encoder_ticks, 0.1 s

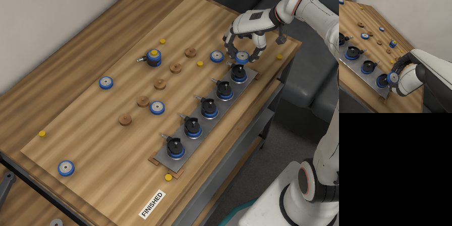R joints 42 3 111 24 61 -98, 517 -238 126, 0 0 -100, 95 31 0, 42, tips 21 35 176, 34 97 178, 9 98 178, -14 61 80, -31 59 72. Torso joints 379. Base. Camera 5 650 1190, 40 -41 -82, -72 -69 -1
2522,2083,3313,2326,2746,933,42,21,35,176,34,97,178,9,98,178,-14,61,80,-31,59,72,379,0,0,2048

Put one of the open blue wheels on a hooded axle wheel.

2519,2072,3337,2336,2733,929,27,22,49,174,33,91,176,9,91,176,-15,61,80,-30,58,73,379,0,0,2048
